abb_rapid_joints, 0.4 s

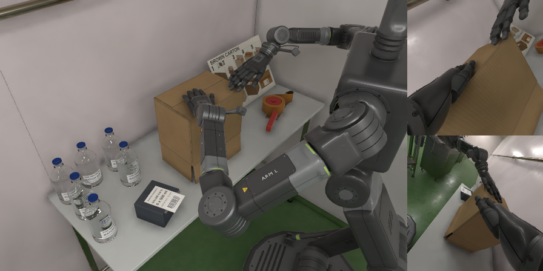R joints 31 70 -35 119 100 -54 -37, 371 -211 1025, 9 20 -98, 35 91 22, 30, tips 56 104 74, 27 142 97, 1 154 101, -17 144 98, -40 123 85. L joints 49 37 -62 111 45 -40 17, 475 5 1007, 28 -33 -90, -57 70 -43, 28, tips 55 -104 74, 25 -142 99, 5 -152 103, -17 -143 99, -40 -122 86. Torso joints 378. Base. Camera 47 846 1705, 35 -69 -64, -90 -44 -2
T_ROB_R: MoveAbsJ [31.3,69.7,-34.7,119.5,100.5,-54.1,-36.6], vmax, fine, tool0;
T_ROB_R: g_MoveTo 29.6;
T_ROB_R: Set_thumb [55.6,103.7,74.4];
T_ROB_R: Set_index [26.7,142.4,97.5];
T_ROB_R: Set_middle [0.9,154.2,100.6];
T_ROB_R: Set_ring [-16.5,143.8,98.3];
T_ROB_R: Set_little [-39.6,122.8,85.0];
T_ROB_L: MoveAbsJ [49.2,37.4,-61.7,110.8,44.5,-40.4,17.3], vmax, fine, tool0;
T_ROB_L: g_MoveTo 28.2;
T_ROB_L: Set_thumb [55.1,-103.9,74.1];
T_ROB_L: Set_index [25.1,-142.1,98.8];
T_ROB_L: Set_middle [4.8,-152.0,103.5];
T_ROB_L: Set_ring [-17.5,-143.4,99.3];
T_ROB_L: Set_little [-40.0,-121.6,86.2];
Set_torso [378.4];
Set_base [0.0,0.0,0.0];

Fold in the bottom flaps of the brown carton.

T_ROB_R: MoveAbsJ [32.7,68.5,-36.0,118.8,98.8,-57.1,-35.5], vmax, fine, tool0;
T_ROB_R: g_MoveTo 15.2;
T_ROB_R: Set_index [26.7,143.4,96.5];
T_ROB_R: Set_middle [11.0,140.3,113.7];
T_ROB_R: Set_ring [-15.5,140.8,102.3];
T_ROB_R: Set_little [-40.4,122.4,85.4];
T_ROB_L: MoveAbsJ [48.5,37.4,-62.5,109.6,44.6,-40.6,17.0], vmax, fine, tool0;
T_ROB_L: g_MoveTo 13.8;
T_ROB_L: Set_thumb [56.1,-104.0,74.0];
T_ROB_L: Set_index [22.8,-139.1,100.7];
T_ROB_L: Set_middle [5.1,-146.5,109.1];
T_ROB_L: Set_ring [-17.7,-142.4,100.2];
T_ROB_L: Set_little [-39.9,-122.2,85.8];
Set_base [0.1,0.1,0.0];
